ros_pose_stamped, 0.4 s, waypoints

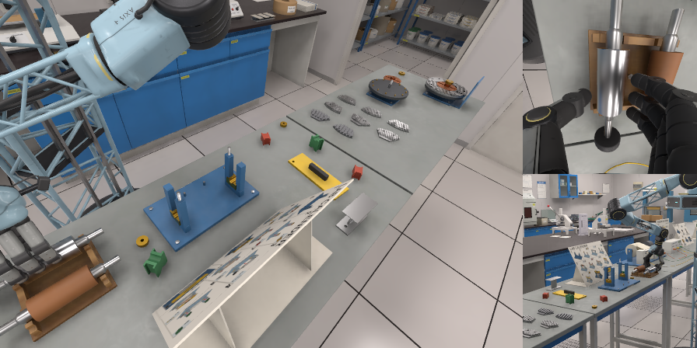R 215 -403 72, 20 -12 -97, 81 -54 24, 57, tips 0 -41 175, 30 40 178, 0 40 178, -30 40 178. Camera 700 -562 626, -8 70 -71, 97 20 9
pose: {position: {x: 0.2148, y: -0.4028, z: 0.0717}, orientation: {x: 0.874, y: 0.470, z: 0.060, w: 0.103}}
gripper: {position: 0.0574}
thumb: {thumb_x: 0.0000, thumb_y: -0.0409, thumb_z: 0.1754}
index: {index_x: 0.0303, index_y: 0.0397, index_z: 0.1779}
middle: {middle_x: 0.0000, middle_y: 0.0398, middle_z: 0.1778}
ring: {ring_x: -0.0303, ring_y: 0.0401, ring_z: 0.1777}

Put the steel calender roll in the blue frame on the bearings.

pose: {position: {x: 0.2210, y: -0.4065, z: 0.0458}, orientation: {x: 0.876, y: 0.469, z: 0.056, w: 0.101}}
gripper: {position: 0.0519}
thumb: {thumb_x: 0.0000, thumb_y: -0.0371, thumb_z: 0.1758}
index: {index_x: 0.0303, index_y: 0.0353, index_z: 0.1780}
middle: {middle_x: 0.0000, middle_y: 0.0358, middle_z: 0.1778}
ring: {ring_x: -0.0303, ring_y: 0.0358, ring_z: 0.1781}
